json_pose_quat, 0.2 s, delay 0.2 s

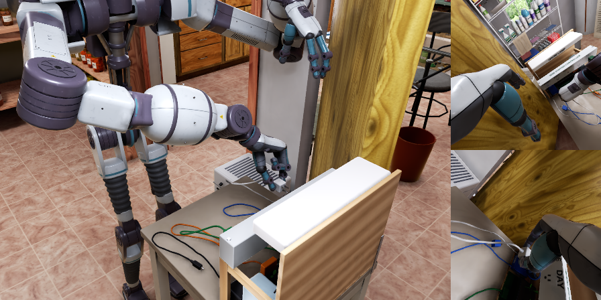R 590 192 180, 43 3 -90, -5 100 1, 11, tips 21 35 153, 24 77 155, 9 56 79. L 499 335 481, 0 0 -100, -100 0 0, 119, tips 21 13 152, 30 -130 154, 6 -130 154. Camera 1244 -489 873, -68 51 -53, 60 80 0
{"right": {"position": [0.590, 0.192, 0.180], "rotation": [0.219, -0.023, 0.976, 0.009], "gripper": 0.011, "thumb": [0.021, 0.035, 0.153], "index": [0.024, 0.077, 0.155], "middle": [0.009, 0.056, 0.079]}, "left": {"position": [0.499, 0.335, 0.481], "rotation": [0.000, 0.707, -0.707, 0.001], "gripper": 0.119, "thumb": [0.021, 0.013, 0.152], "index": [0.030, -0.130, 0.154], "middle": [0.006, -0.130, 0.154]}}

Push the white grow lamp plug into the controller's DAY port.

{"right": {"position": [0.637, 0.173, 0.203], "rotation": [0.214, -0.031, 0.976, 0.007], "gripper": 0.000, "thumb": [0.024, 0.054, 0.148], "index": [0.026, 0.061, 0.150], "middle": [0.009, 0.055, 0.080]}, "left": {"rotation": [0.000, 0.707, -0.707, 0.000]}}
